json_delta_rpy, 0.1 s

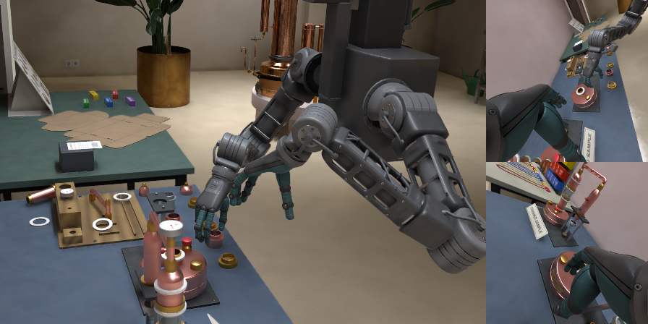R 404 3 127, 0 -4 -100, 77 64 -2, 65, tips 15 8 124, 23 87 125, 7 89 125, -10 40 66. L 390 300 332, 0 -1 -100, -58 82 -1, 96, tips 15 12 123, 21 -106 124, 4 -106 125, -13 -107 122. Base. Camera 839 1360 851, -33 -88 -35, -94 33 5

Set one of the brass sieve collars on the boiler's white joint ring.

{"right": {"position": {"x": -13.1, "y": -10.9, "z": -15.1}, "rotation": {"roll": 0.2, "pitch": -0.1, "yaw": 3.8}, "thumb": {"thumb_x": 0.0, "thumb_y": -4.0, "thumb_z": 0.0}, "index": {"index_x": 1.0, "index_y": 1.5, "index_z": 0.0}, "ring": {"ring_x": 0.1, "ring_y": -0.6, "ring_z": 1.6}}}
